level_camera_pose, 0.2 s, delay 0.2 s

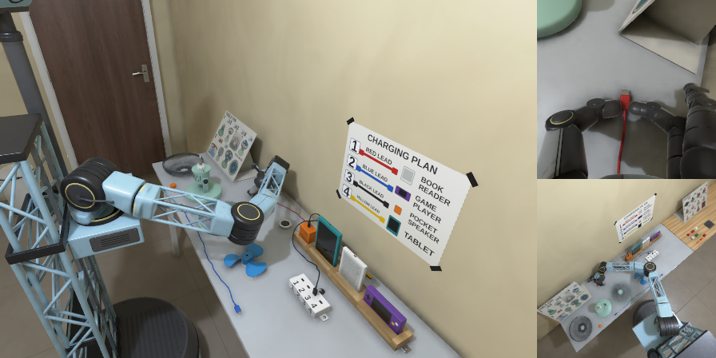R -49 931 1438, -40 78 49, 63 -15 76, 10, tips 0 -20 157, 30 100 174, 0 13 159, -30 112 167. Base. Camera 940, 1 52 86, 100 -2 0
R488733609460578549563485576010t500500500i500500500m500500500r500500500 B500500500

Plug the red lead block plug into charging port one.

R488729609459578548563486576000t500518490i500496502m500473483r500488508
